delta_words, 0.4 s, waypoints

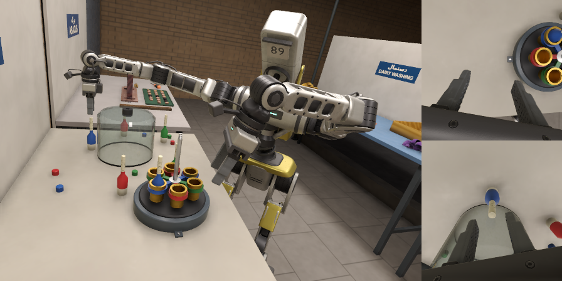R -448 387 1060, 0 100 -1, -28 1 96, 40. L 63 294 527, -34 94 -1, -3 0 100, 60. Base. Camera 571, 6 39 92, 99 -16 0

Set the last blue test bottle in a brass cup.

R down 50 tipaway 0 L right 0 B500500500
